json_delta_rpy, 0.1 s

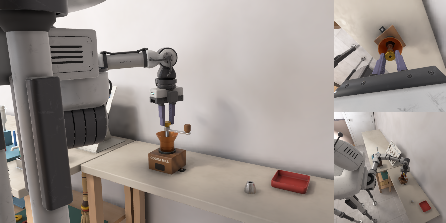R 660 176 171, 0 0 -100, 98 -17 0, 27. Base. Camera -24 -544 425, 67 71 -21, 72 -69 -1

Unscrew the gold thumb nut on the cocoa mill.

{"arm": {"rotation": {"roll": 0.2, "pitch": -0.1, "yaw": 12.1}, "grip": 0.00}}
